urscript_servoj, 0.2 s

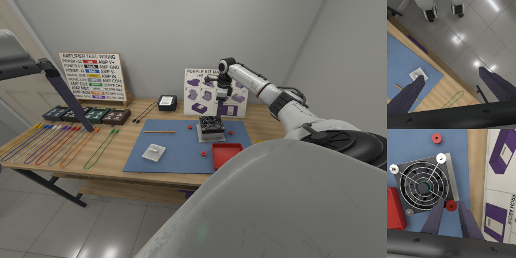R joints 43 67 -26 67 67 -101 140, 437 -601 107, 0 0 -100, 47 -88 0, 34. L joints 125 11 -98 77 124 -97 66, 441 15 363, 0 0 -100, 0 100 0, 128. Torso joints 394. Base. Head -47 43. Camera 127 -60 549, 50 -53 -68, -73 -69 0
servoj([0.7549, 1.1744, -0.4572, 1.1732, 1.1753, -1.7563, 2.4513]) # right
rq_move(187) # right
servoj([2.1903, 0.1848, -1.7167, 1.3387, 2.1672, -1.6889, 1.1461]) # left
rq_move(0) # left
set_torso([0.394])
set_base([0.000, 0.000, 0.0000])
set_head([-0.8121, 0.7488])

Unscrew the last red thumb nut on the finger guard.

servoj([0.7555, 1.1746, -0.4581, 1.1725, 1.1758, -1.7563, 2.4455]) # right
rq_move(255) # right
set_base([0.000, 0.000, 0.0002])
